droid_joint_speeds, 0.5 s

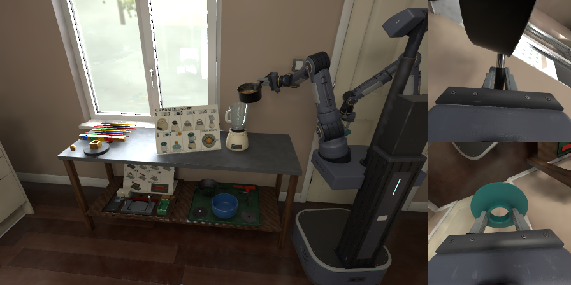R joints -34 31 10 123 -49 47 108, 342 -34 149, 23 -12 -97, 46 89 0, 55. L joints -6 11 -13 107 -118 56 51, 527 477 407, 58 80 -16, -22 35 91, 20. Torso joints 430. Base. Camera -1026 864 811, 88 -5 -48, -6 -100 0

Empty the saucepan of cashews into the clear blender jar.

[0.00, 0.00, 0.00, 0.00, 0.00, 0.00, 0.00, 0.59, 0.04, -0.27, 0.00, -0.11, 0.30, -0.30, 0.01, 1.00, 0.000, 0.000, 0.000, 0.000]
